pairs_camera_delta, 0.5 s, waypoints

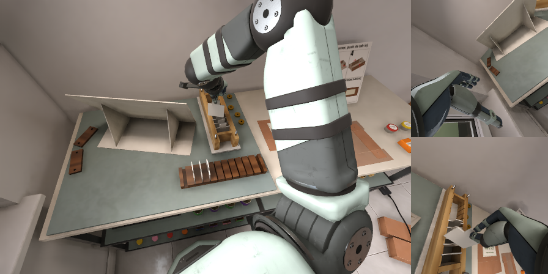R 41 -143 675, 7 57 82, 39 -77 51, 0, tips 13 32 104, 14 43 105, 6 38 53, -9 36 47. L -467 161 280, 0 60 80, 29 76 -58, 81, tips 13 10 103, 18 -89 104, 3 -89 105, -11 -90 102. Base. Head -31 53. Camera 672, 0 -60 -80

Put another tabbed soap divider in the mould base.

R: position x=+5 y=-58 z=+67 rotation rx=+0.2 ry=-15.1 rz=-21.6 thumb thumb_x=+2 thumb_y=+9 thumb_z=-3 index index_x=+1 index_y=-9 index_z=-4 middle middle_x=+0 middle_y=+0 middle_z=+0 ring ring_x=+0 ring_y=+0 ring_z=+0 | L: position x=+0 y=+0 z=+0 | base forward=+0 left=+0 turn_left=+0.0 | head pan=-0.1 tilt=+0.0
